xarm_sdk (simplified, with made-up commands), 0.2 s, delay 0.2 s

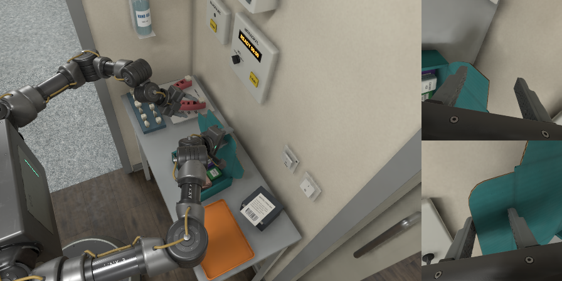R 746 1 259, 83 31 -46, -42 -17 -89, 46. L 698 225 212, 76 -6 -64, 64 19 74, 70. Base. Camera 354 -543 1122, 31 51 -80, 89 -45 5
right.set_servo_cartesian([746.3, 0.8, 258.8, -117.2, -0.7, -69.4])
right.set_gripper_position(359)
left.set_servo_cartesian([698.3, 224.7, 212.5, 130.8, 10.5, 94.8])
left.set_gripper_position(538)
base.move(0.0, 0.0, 0.0)

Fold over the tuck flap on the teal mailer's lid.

right.set_servo_cartesian([736.6, 0.6, 251.8, -103.8, -4.3, -69.4])
right.set_gripper_position(354)
left.set_servo_cartesian([698.7, 225.1, 211.9, 130.9, 10.5, 94.8])
